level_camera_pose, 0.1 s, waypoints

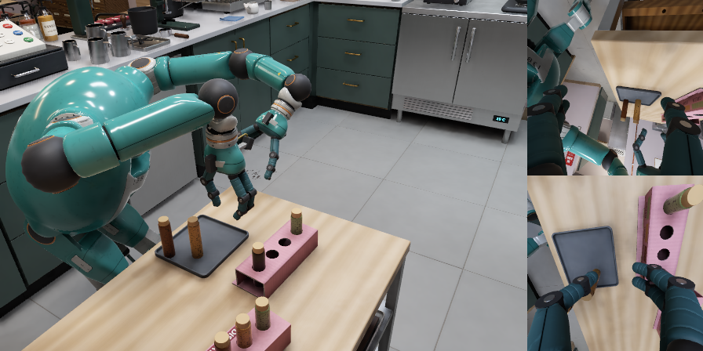R -89 519 747, 1 100 0, 80 0 -59, 48, tips 0 -33 145, 12 32 146, -12 32 147. L -58 555 998, -58 67 -46, 73 17 -67, 126, tips 0 75 145, 12 -74 147, -12 -74 147. Base. Camera 1491, -2 52 86, 100 3 0
R478630437501600500580500441048t500500500i500500500m500500500 L485639500442567454573517433126t500500500i500500500m500500500 B500500500

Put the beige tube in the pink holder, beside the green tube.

R462630435500600500580500440048t500501500 L486639500442568454573517433126t500499500
